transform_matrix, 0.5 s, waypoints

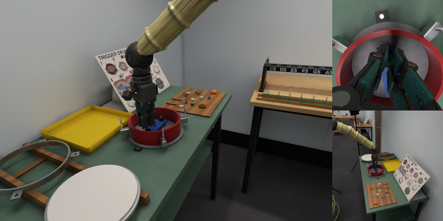R 845 -48 69, 0 0 -100, 88 -47 0, 11. Base. Camera 491 482 417, 41 -80 -44, -90 -43 -6
matrix: 0.471 0.882 0.004 0.845 0.882 -0.471 0.001 -0.048 0.002 0.003 -1.000 0.069; gripper: 0.011
base: 0.000 0.000 0.000

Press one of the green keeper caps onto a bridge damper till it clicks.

matrix: 0.471 0.882 0.004 0.845 0.882 -0.471 0.001 -0.048 0.002 0.003 -1.000 0.052; gripper: 0.000
